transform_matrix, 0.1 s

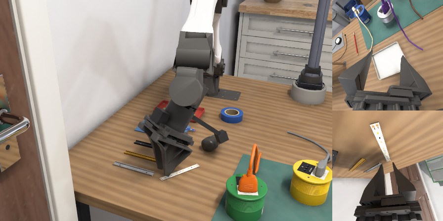R 525 -284 805, 44 -36 -82, 64 77 1, 26. L 296 299 905, 73 -10 -67, -53 -70 -48, 75. Camera 1135 -68 1282, -84 -29 -46, -33 94 0
right matrix: -0.632 0.636 0.443 0.525 0.528 0.771 -0.356 -0.284 -0.568 0.009 -0.823 0.805; gripper: 0.026
left matrix: 0.421 -0.532 0.735 0.296 -0.707 -0.700 -0.102 0.299 0.568 -0.476 -0.671 0.905; gripper: 0.075

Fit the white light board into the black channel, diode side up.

right matrix: -0.639 0.635 0.434 0.523 0.525 0.772 -0.357 -0.284 -0.562 0.000 -0.827 0.794
left matrix: 0.421 -0.533 0.735 0.296 -0.707 -0.700 -0.102 0.299 0.568 -0.476 -0.671 0.905
